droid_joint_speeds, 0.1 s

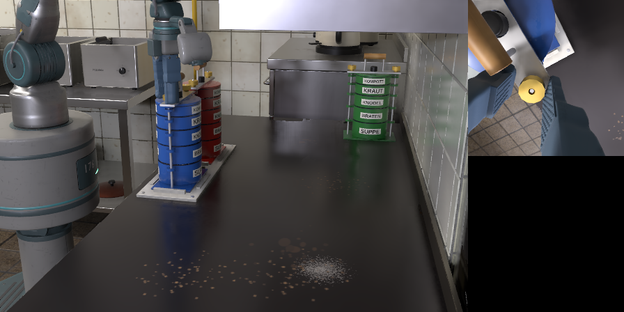R joints 28 17 106 0 57 114, 470 -229 238, 0 0 -100, 62 -78 0, 33. Torso joints 19. Base. Camera 770 -1426 505, -12 94 -32, 99 13 0

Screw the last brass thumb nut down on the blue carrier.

[-0.06, -0.03, 0.03, 0.01, -0.06, -2.12, 0.63, 0.000, 0.000, 0.000, 0.00]
